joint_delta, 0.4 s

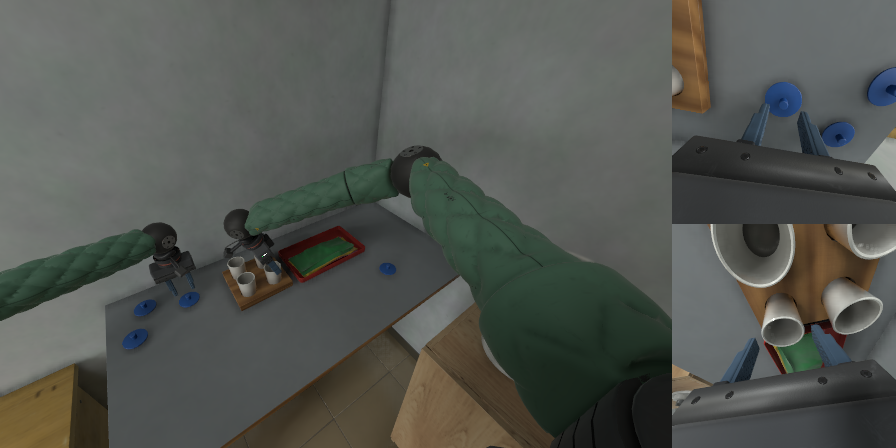R joints 89 23 -112 87 -103 84 -36, 846 -87 97, 7 -33 -94, 97 23 0, 74. L joints 76 36 -94 83 80 -76 61, 878 199 64, 0 0 -100, -23 97 0, 41. Torso joints 853. Base. Camera 151 -32 743, 75 -31 -58, -38 -92 1

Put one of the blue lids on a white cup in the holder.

R511534507528506499490497 L500499500500500500500500 B500500500
